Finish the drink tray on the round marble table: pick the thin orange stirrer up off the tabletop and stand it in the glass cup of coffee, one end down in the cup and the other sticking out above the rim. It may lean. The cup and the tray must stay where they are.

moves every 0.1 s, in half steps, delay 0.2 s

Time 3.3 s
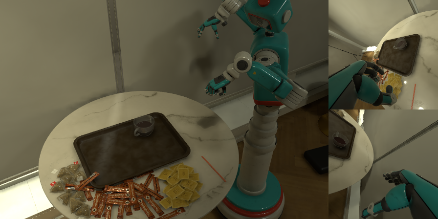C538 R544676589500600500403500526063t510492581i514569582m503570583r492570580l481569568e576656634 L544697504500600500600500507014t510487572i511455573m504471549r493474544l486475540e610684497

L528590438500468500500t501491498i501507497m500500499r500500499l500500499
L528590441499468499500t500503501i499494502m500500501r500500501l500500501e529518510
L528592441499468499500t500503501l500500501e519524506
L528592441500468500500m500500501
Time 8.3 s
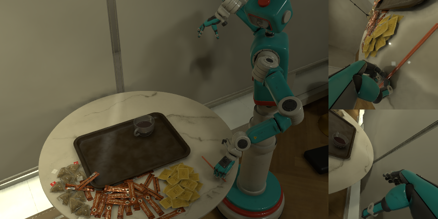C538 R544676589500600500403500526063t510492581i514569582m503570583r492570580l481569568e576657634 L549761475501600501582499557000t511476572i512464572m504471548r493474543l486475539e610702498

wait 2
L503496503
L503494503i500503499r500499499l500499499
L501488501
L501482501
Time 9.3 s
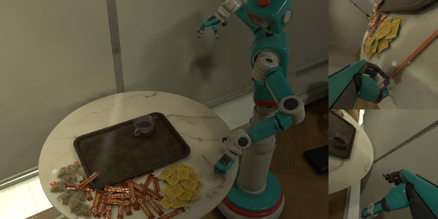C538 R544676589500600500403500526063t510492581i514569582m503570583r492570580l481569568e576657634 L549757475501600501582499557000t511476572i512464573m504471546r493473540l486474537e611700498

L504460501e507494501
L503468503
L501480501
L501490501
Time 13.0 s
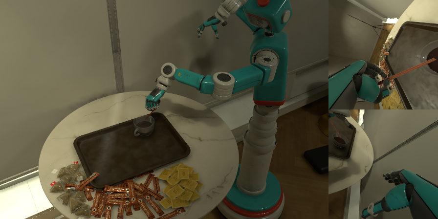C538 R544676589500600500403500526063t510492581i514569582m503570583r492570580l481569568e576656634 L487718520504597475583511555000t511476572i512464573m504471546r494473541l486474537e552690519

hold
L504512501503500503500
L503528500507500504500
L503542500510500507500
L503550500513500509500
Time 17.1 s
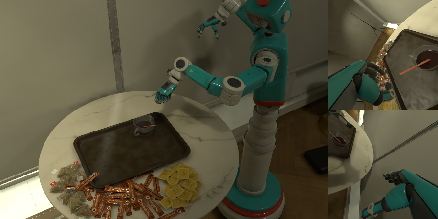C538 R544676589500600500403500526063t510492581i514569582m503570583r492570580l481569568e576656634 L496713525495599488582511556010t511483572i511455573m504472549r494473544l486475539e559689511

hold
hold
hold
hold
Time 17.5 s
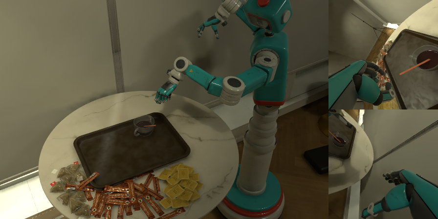C538 R544676589500600500403500526063t510492581i514569582m503570583r492570580l481569568e576656634 L496713525495599488582511556010t511483572i511455573m504472549r494473544l486475539e559689511

hold
hold
hold
hold
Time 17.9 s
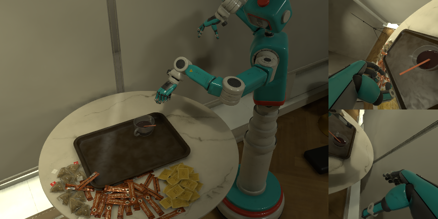C538 R544676589500600500403500526063t510492581i514569582m503570583r492570580l481569568e576656634 L496713525495599488582511556010t511483572i511455573m504472549r494473544l486475539e559689511

hold
hold
hold
hold
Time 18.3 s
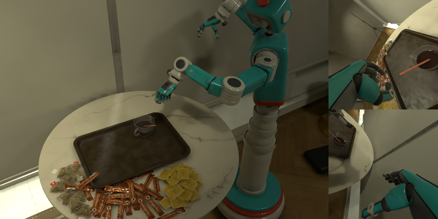C538 R544676589500600500403500526063t510492581i514569582m503570583r492570580l481569568e576656634 L496713525495599488582511556010t511483572i511455573m504472549r494473544l486475539e559689511

done
